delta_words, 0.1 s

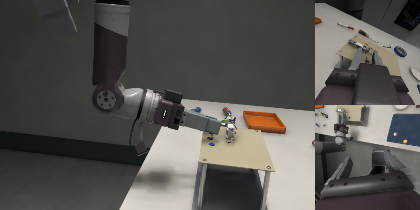R -109 4 418, 26 90 34, 18 30 -94, 94. L 126 223 697, 97 23 1, 5 -16 -99, 33. Camera 351, 1 26 97, 100 -5 0

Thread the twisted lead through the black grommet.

R right 0 tipaway 0 L right 8 up 5 away 6 tipnear 5 ccw 2 tipleft 7
